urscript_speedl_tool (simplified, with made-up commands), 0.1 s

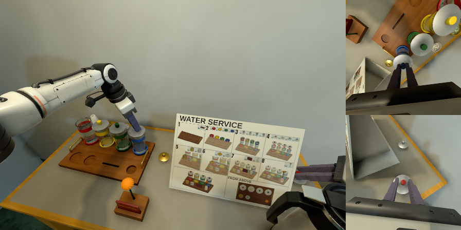R 522 554 327, -42 79 45, 73 0 68, 33. L -157 422 462, 20 97 14, -60 0 80, 16. Base. Head -14 38. Camera 589, 0 61 79, 100 0 0

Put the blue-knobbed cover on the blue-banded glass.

right: speedl(in_tool([0.000, 0.000, 0.000, 0.00, 0.00, 0.00]), a=5)
right: rq_move(254)
left: speedl(in_tool([0.000, 0.000, 0.000, 0.00, 0.00, 0.00]), a=5)
left: rq_move(189)
set_base([0.000, 0.000, 0.00])
set_head([0.00, 0.00])
